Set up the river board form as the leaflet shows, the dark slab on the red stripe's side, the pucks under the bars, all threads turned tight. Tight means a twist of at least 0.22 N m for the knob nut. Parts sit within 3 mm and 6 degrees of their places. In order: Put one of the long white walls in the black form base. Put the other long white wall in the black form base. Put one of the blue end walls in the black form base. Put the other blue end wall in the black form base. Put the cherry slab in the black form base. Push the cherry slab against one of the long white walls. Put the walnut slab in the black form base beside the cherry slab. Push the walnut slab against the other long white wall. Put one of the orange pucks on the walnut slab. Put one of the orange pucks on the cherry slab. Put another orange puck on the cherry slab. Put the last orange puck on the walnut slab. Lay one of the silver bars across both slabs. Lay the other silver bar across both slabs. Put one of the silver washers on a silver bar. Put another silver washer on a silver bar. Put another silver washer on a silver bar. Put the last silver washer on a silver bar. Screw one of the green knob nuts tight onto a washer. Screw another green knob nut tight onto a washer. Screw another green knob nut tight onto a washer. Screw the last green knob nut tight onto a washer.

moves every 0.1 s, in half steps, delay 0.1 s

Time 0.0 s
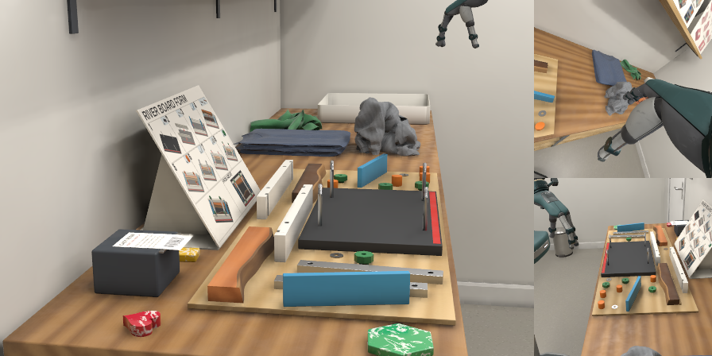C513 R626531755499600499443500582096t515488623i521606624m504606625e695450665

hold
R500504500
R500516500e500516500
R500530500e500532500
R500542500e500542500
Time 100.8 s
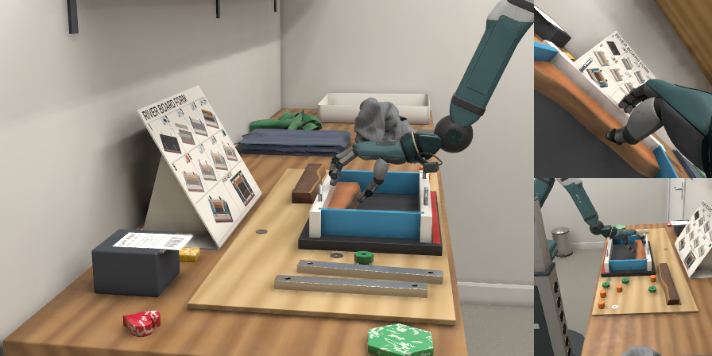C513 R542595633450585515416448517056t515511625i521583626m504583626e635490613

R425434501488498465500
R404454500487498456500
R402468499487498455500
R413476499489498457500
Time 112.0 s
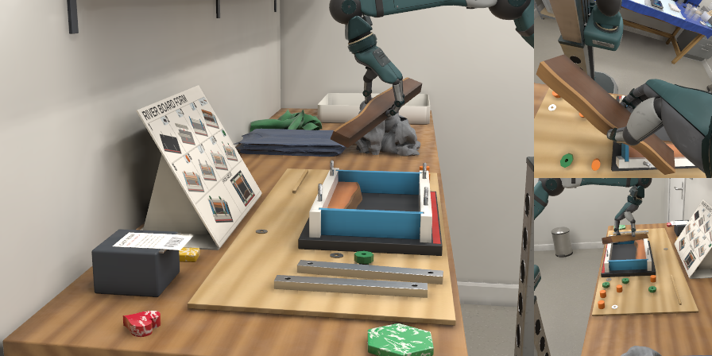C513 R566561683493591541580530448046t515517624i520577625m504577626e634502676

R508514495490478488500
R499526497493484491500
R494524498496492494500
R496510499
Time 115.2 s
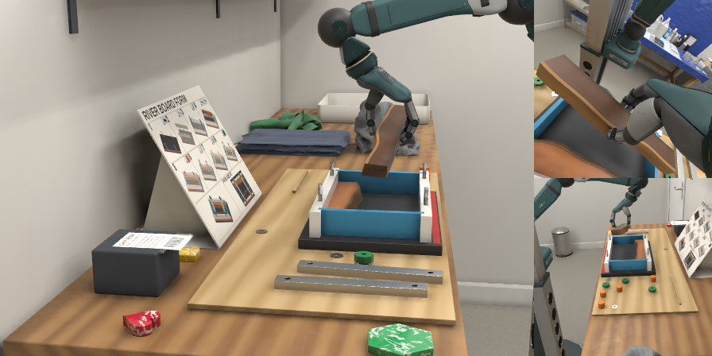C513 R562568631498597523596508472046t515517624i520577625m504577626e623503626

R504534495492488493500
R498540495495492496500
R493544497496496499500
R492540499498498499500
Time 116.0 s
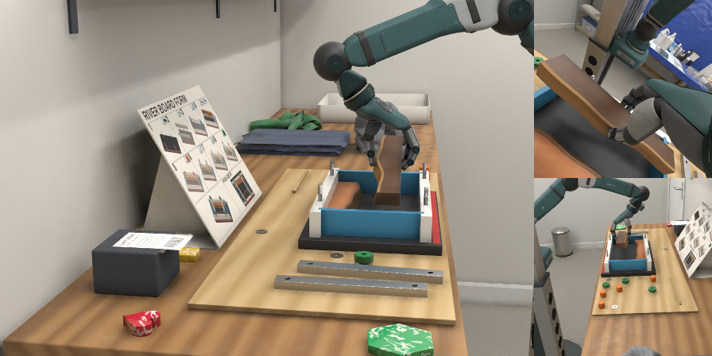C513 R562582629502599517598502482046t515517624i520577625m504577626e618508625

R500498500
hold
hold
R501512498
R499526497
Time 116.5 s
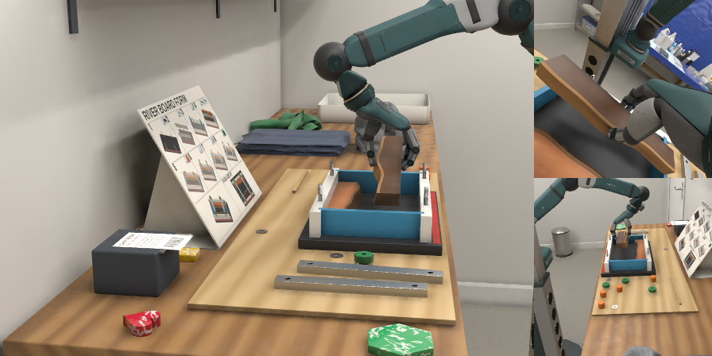C513 R562583629501599517598502481046t515517624i520577625m504577626e618508625

R499532497
R500534500
R502532501
R500530500
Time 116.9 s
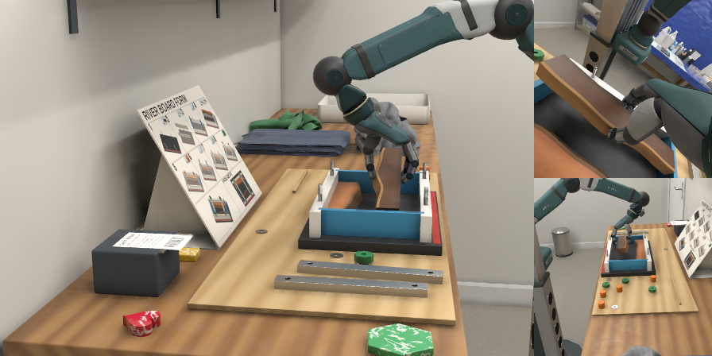C513 R562590629501599517598502482046t515517624i520577625m504577626e617510625

R500526500
R500522500
R502510501
hold
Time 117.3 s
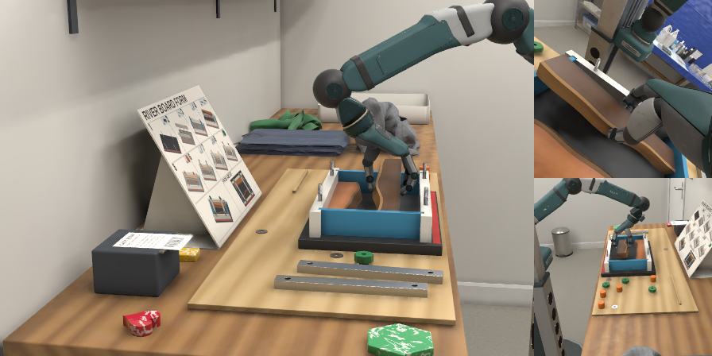C513 R562596629501599517598502482046t515517624i520577625m504577626e615512625

R500498500
hold
hold
R500502500
R502506501
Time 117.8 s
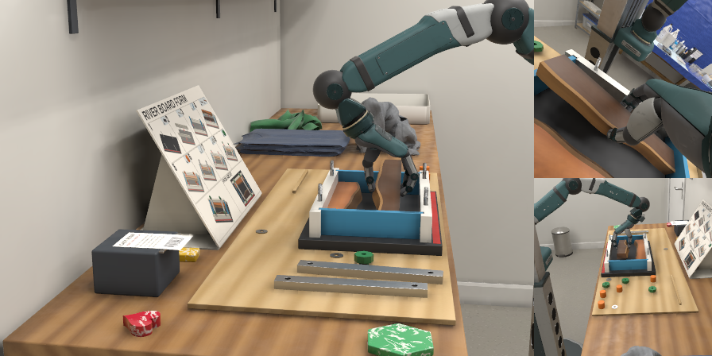C513 R562596629501599517598502482046t515517624i520577625m504577626e615512625

R501510498
R501510498
R500508500
R500508500
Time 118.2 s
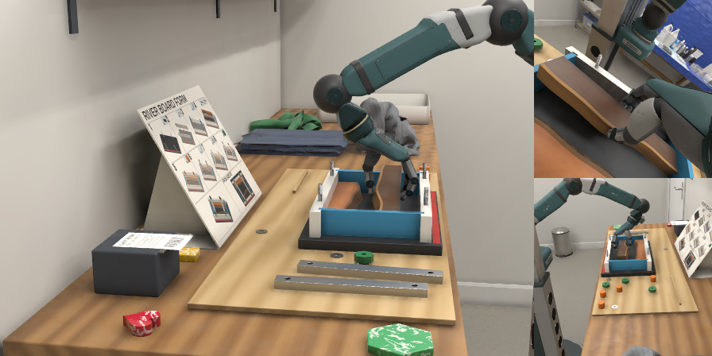C513 R562598629501599517598502482046t515517624i520577625m504577626e615513625

R500508500
R501508498
R501508498
R501508498
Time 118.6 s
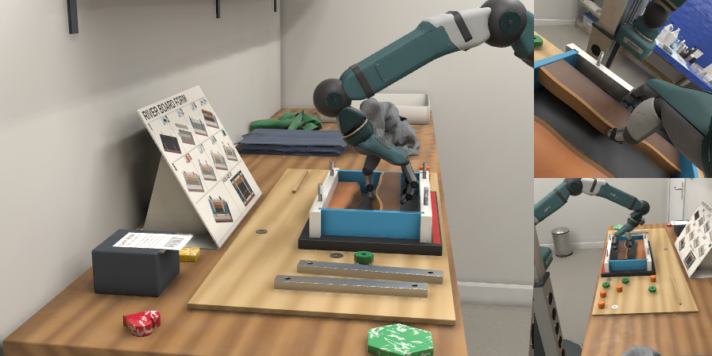C513 R562600629501599517598502482046t515517624i520577625m504577626e614514625

R501508498
R501508498
R501508498
R501508498
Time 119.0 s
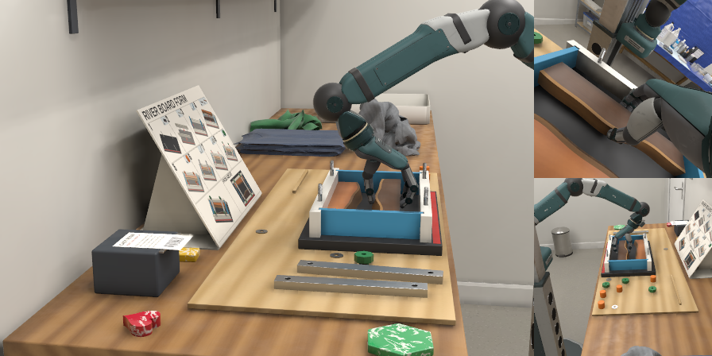C513 R562602629501599516598502482045t514517624i520577625m504577625e614514625

hold
hold
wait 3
R500500494
R500500494503500499500
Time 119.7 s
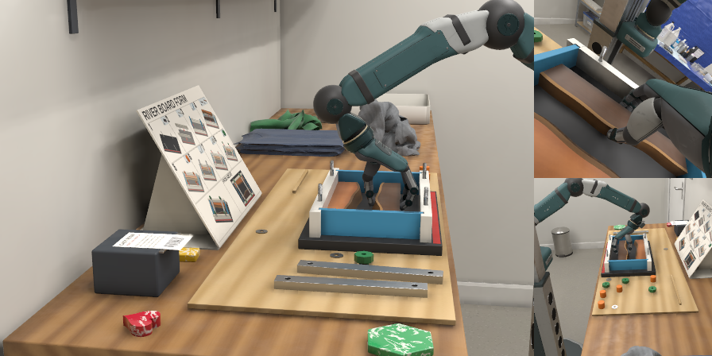C513 R562603629501599516598502482045t514517624i520577625m504577625e613515625

hold
hold
R501500498500500500500t502522496i500486498m501492499
Rt501500500i500499500m500499500
Rt500498500i500502500m500502500
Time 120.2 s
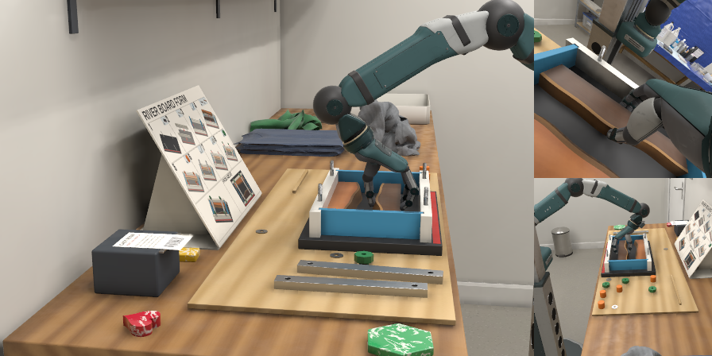C513 R562603629502599517598502481046t514516624i521577626m504577626e613515625

Rt500496500i500504500m500504500
Rt500491499i500509499m500509499
hold
R501500498t500497500i500502500m500502500
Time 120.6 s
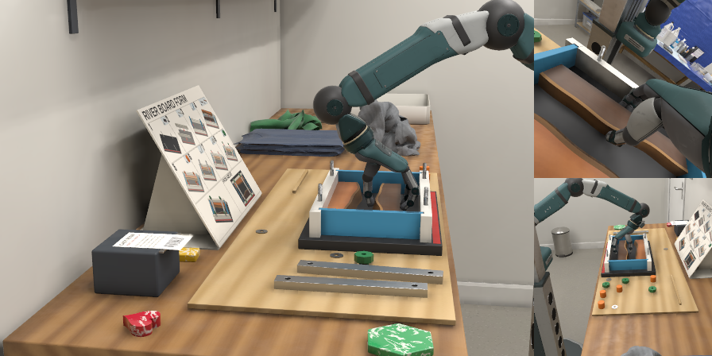C513 R562603629502599517598502481056t515511624i521582626m504582626e613515625

Rt500501500
R500490500t501503500m500498500
R500472500
R500452500
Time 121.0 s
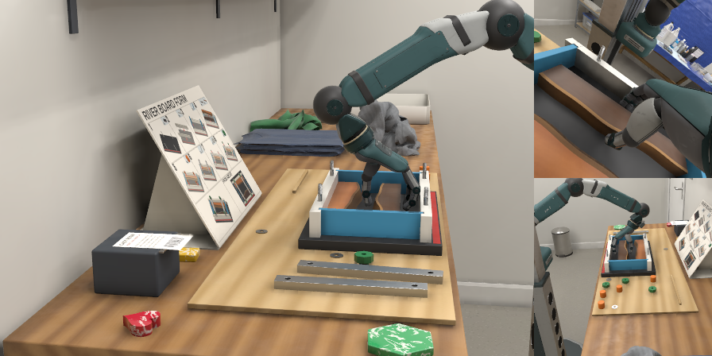C513 R562603629502599517598502481061t515508624i521584625m504584626e613515625

R500440500
R500438500
R500444500
R500462500
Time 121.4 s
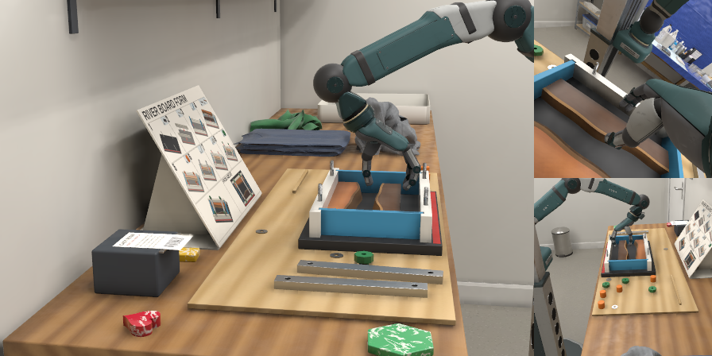C513 R562591629501599517598502481059t515509624i521584626m504584625e616511625

R500482500
hold
hold
hold
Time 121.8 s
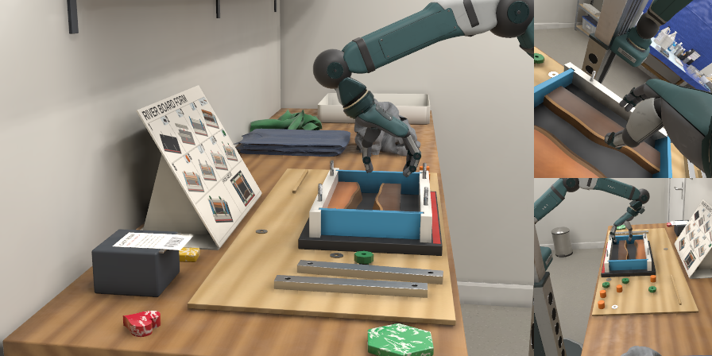C513 R562586629502599517598502481059t515509624i521584626m504584625e618509625

R501502498507508505500t500511501i501489500m500489500
R501502498516520508500t500510500i500495500m500497500
R500500496524532511500t500504500i500497500m500497500
R498500495528542515500t500503500i500496500m500496500
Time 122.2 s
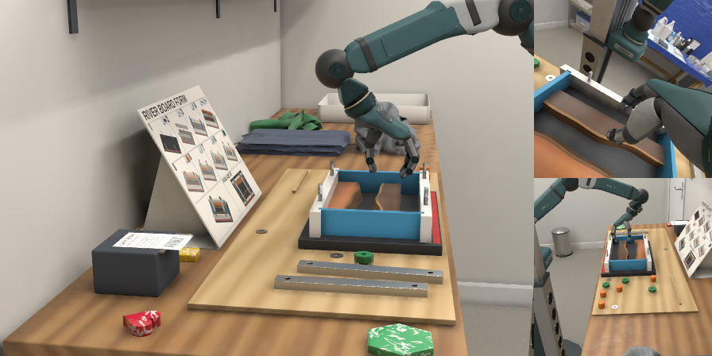C513 R562586629500597525596507472045t515518624i521577626m504578625e618508624

R496502494531548518500t500505499i500494499m500497499
R496502494531552518500t501521496i500485497m500493498
R497502497530554518500t500504500i500496500m500498500
R496502499527554519500t501514497i500490498m500493499
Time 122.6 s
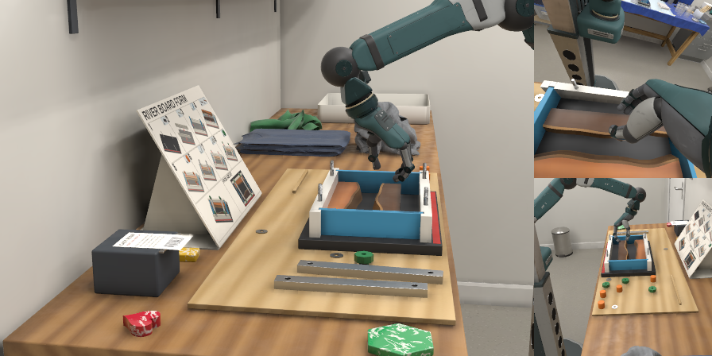C513 R561586628501589546578529444027t516529623i521568624m504573624e620506623

R494502500525556518500t499490502i500506501m500500501
R494502498523556517500i500506501m500501501
R494502500521558517500
R494500500519558518500
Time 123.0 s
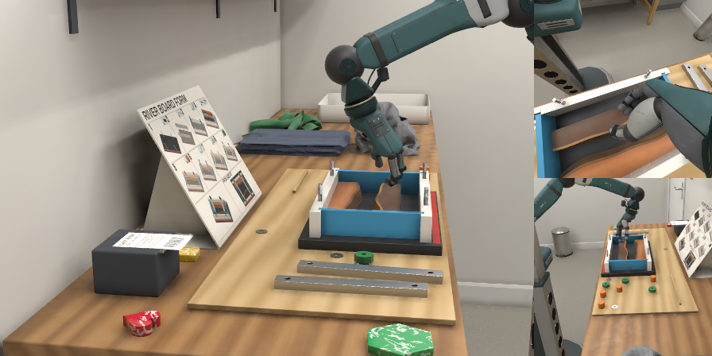C513 R560586628512579560544550425034t515523624i521572625m504572625e622504623

R493500502517558517500t500499500
R495502502517560517500
R495502502515560516500
R495500502513560518500
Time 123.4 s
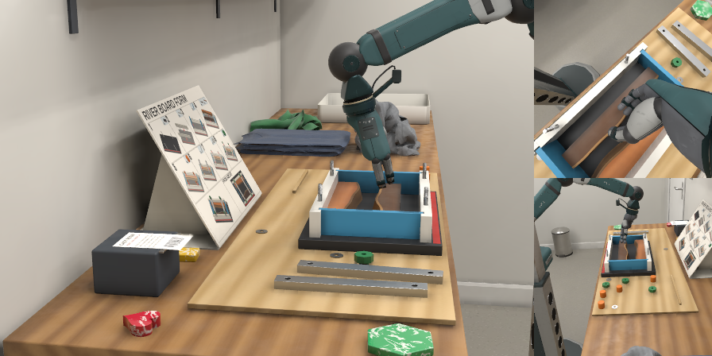C513 R559587628530574560502563422037t515521624i521573625m504573625e624503624

R493500502511560517500
R495500502509560516500
R494500504507562515500
R494498504507562515500
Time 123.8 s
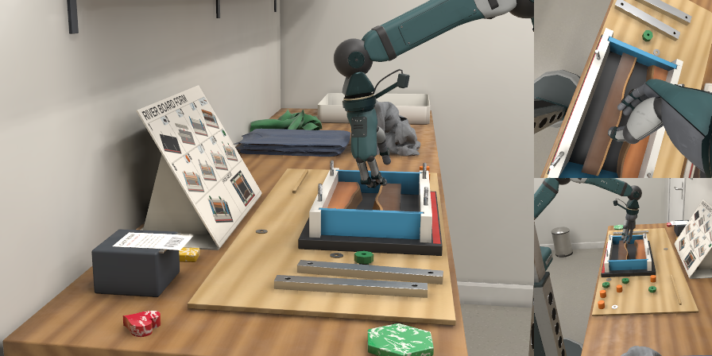C513 R559587627546574549461566436037t515521624i521573625m504573625e626500625

R494498504505562515500
R497500503502562516500
R497498503502562516500
R498498506501562515500
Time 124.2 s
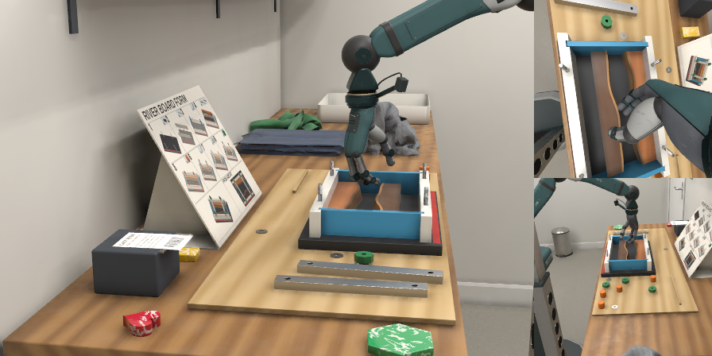C513 R558587627556579526430562465037t515521624i521573625m504573625e630497627

R498500506498560516500
R499500504498560516500
R500498504496562516500
R500498506494562515500
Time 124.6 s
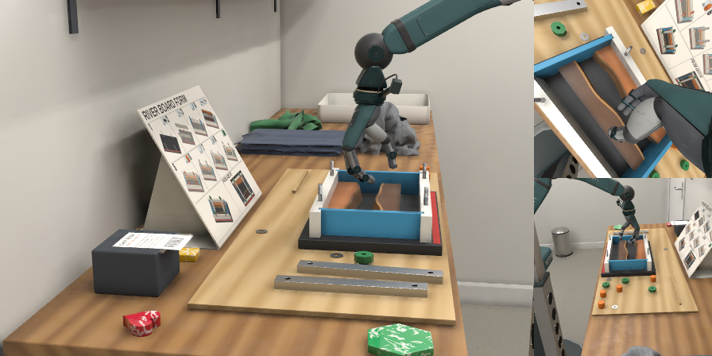C513 R557587627552585500415552501037t515521624i521573625m504573625e635493629

R500500504492558514500
R501506503492554514500
R501522503492548514500
R501540503493540512500
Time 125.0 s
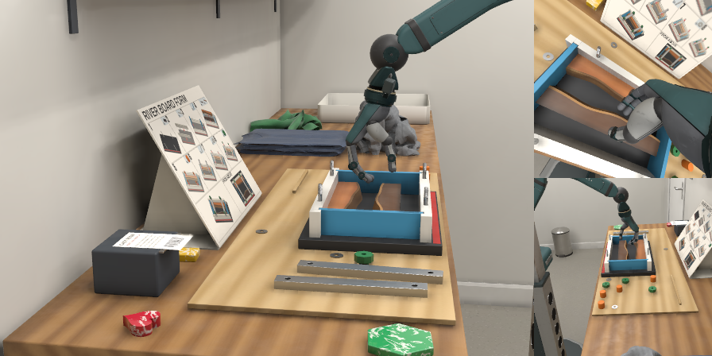C513 R557588627537589475417544535037t515521624i521573625m504573625e641489629

R501552503495526507500
R501554503497512503500
R499544502499504502500
R502532501
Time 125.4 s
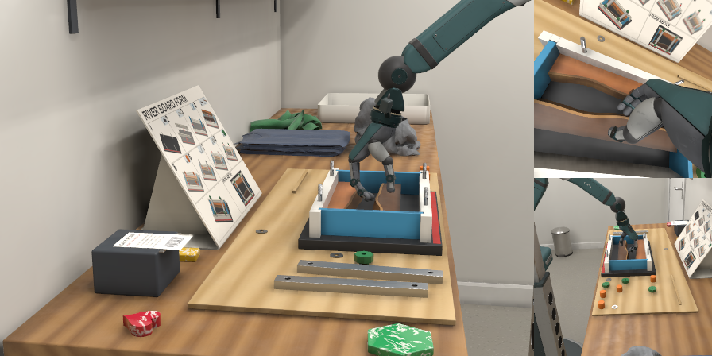C513 R557599627529590467422542547037t515521624i521573625m504573625e640490630

R502516501
R502506501
hold
hold
R504502500
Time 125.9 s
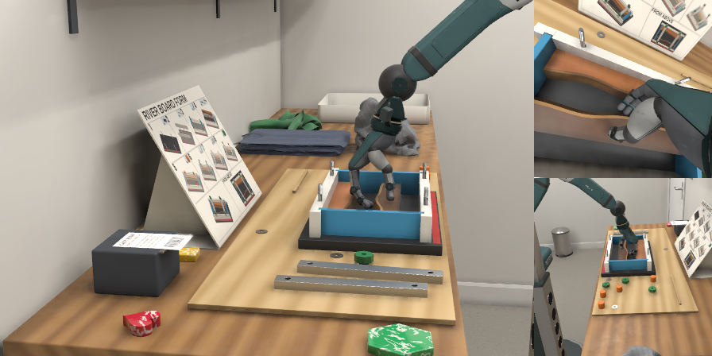C513 R556602627528590467422542547038t515521624i521573625m504574625e638491630

R509502499m500499500
R511500498
R512500496m500498499
R512500496m500497499
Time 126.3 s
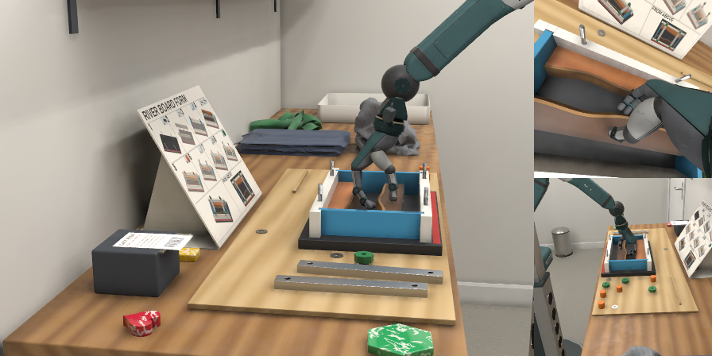C513 R558602627528590467422542547038t515521624i521573625m504575626e639491630

R511500498
R511500498
R511500498m499497500
R511500498
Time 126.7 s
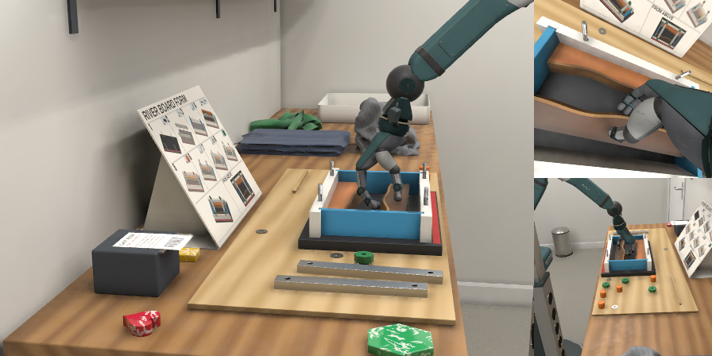C513 R560602627528590467422542547038t515521624i521573625m504574625e640490630

R513500499
R514500497m500497499
R512498496
R511500498
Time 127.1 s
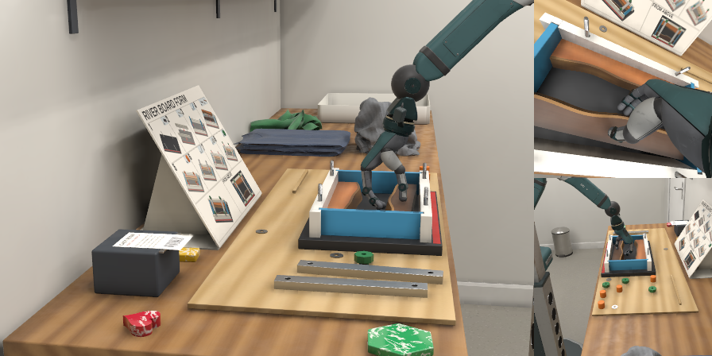C513 R563602626528590467422542547037t515521624i521573625m504573625e642489630

R511500498
R511500498m500498500
R513500499
R514500497
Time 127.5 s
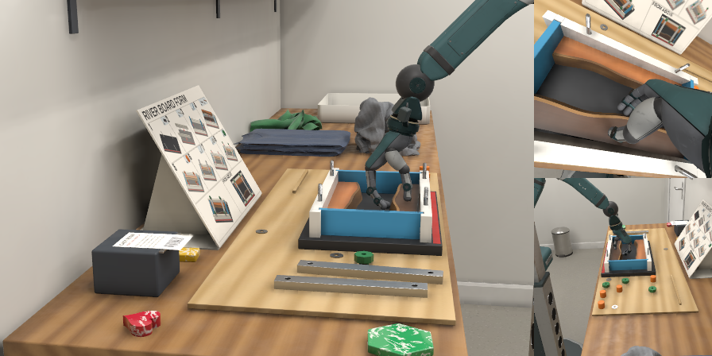C513 R565602626528590467422542547037t515521624i521573625m504573625e644488629

R514500497
R510502497
hold
R507504498499502497500
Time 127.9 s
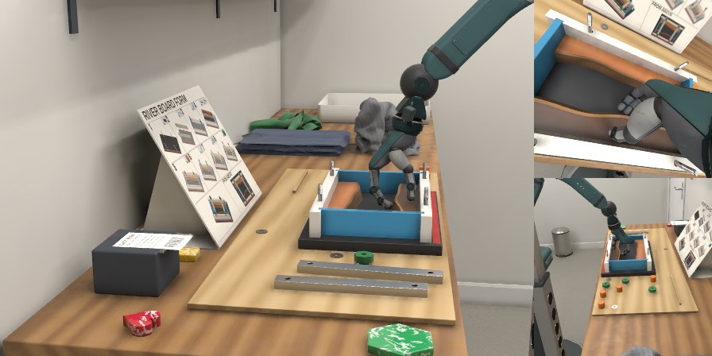C513 R567601626528590467422541546039t515521624i521573625m504575626e646487629

Rm500494499
hold
R504490500t500498500i500502500m499495499
R500466500
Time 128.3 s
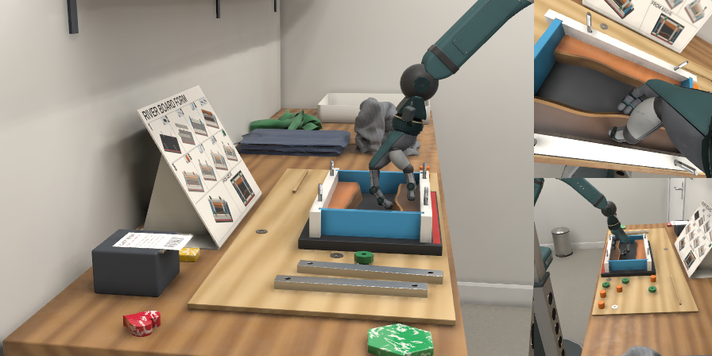C513 R567601626528590466422541547039t515521624i521573625m505576626e646487629

R496440500i500501500
R496422500m500498499
R497420501m500502500
R497428501m500503501
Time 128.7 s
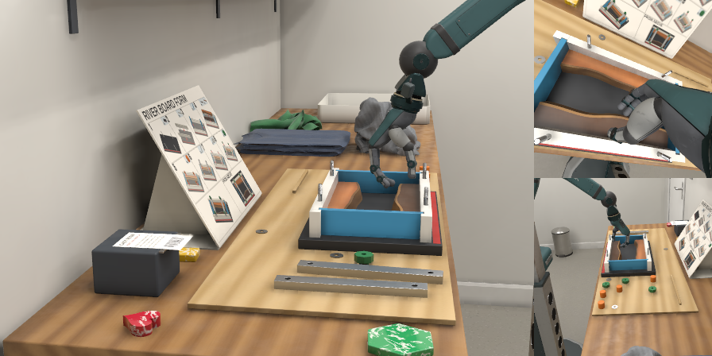C513 R566588626528590466422542547039t515519624i521575626m504571624e651484629

R500450500m500503501
R500476500
hold
hold
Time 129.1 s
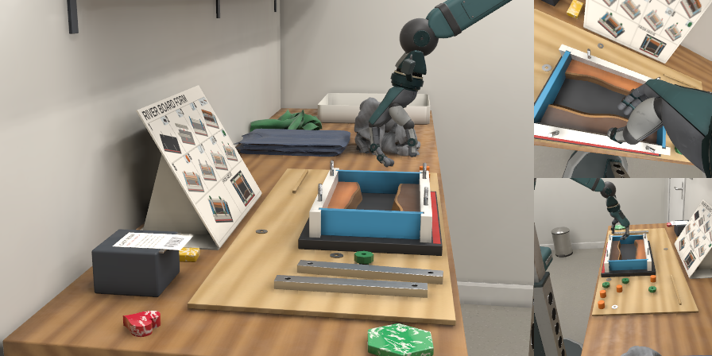C513 R566579626528590466422542547041t515519624i521574626m504574625e656482629

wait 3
R499500502500500500500
R499500504
hold
hold
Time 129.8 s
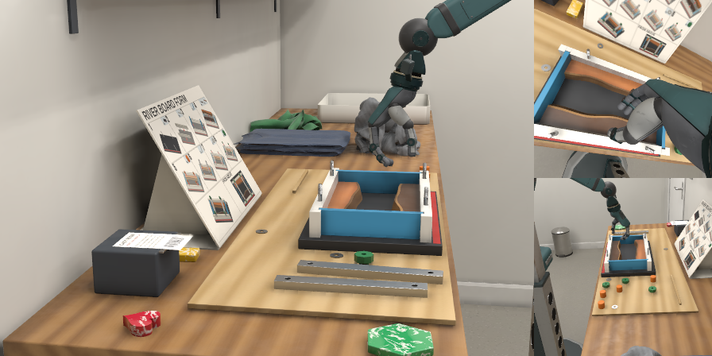C513 R566579627528590466423542547041t515519624i521574626m504574625e656483629

hold
Ri500501500
Rt500494501i499508501m500493497
Rt500483501i497519501m501475479
Rt500474500i495523500m502472463
Rt500475498i495523497m502479458
Rm501492473
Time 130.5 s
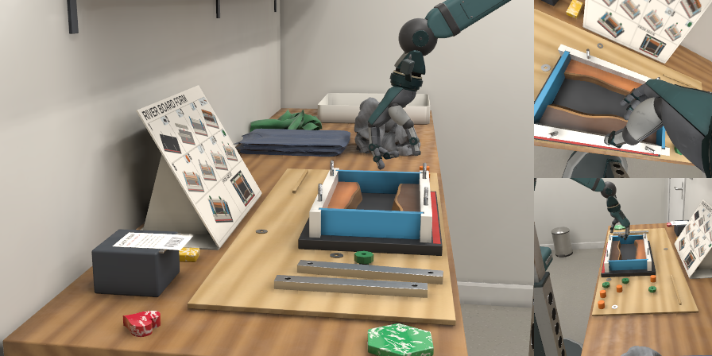C513 R566579627528590466423542547053t515504626i518592627m505551605e656483629

Rt501493498i499506498m501498485
Rm500500493
hold
R498492506501498503500t500514501i500490501
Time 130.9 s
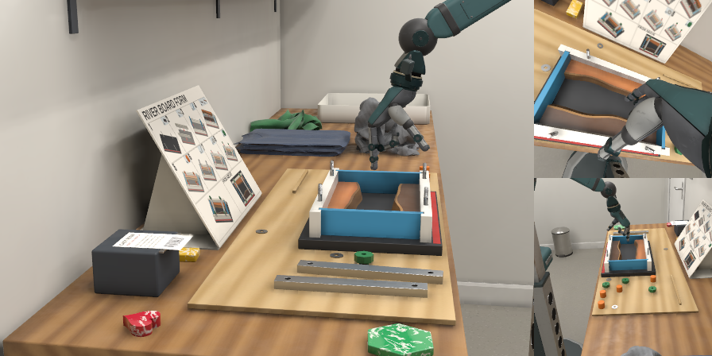C513 R566579627528590466423542547071t515488623i515605624m506544576e656483629

R491476518503494503500t500517501i500489501
R477470538507486509500t500515501i500487501
R460480566513474516500t500512500i500487500
R449492590520464520500t500514500i500487500
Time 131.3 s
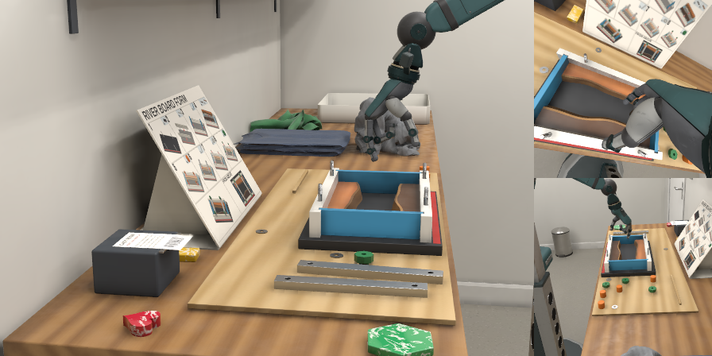C513 R564575631527592470419538544051t515503624i515594625m506544574e656482630

R442498602526460523500t500513500i500488500
R446500608530460522500t500503500i500497500
R453500613535460520500t501513499i501486499m500500498
R459500617538464519500t500502500i500495500m500500501
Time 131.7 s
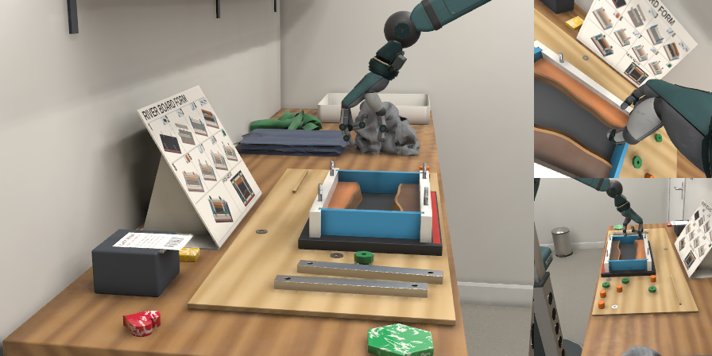C513 R551574652517598494405518524031t515516624i515580625m506544574e651485634

R469502619539468517500t500502500m500500501
R475506621542470514500
R476512619543470512500
R480532604540476509500
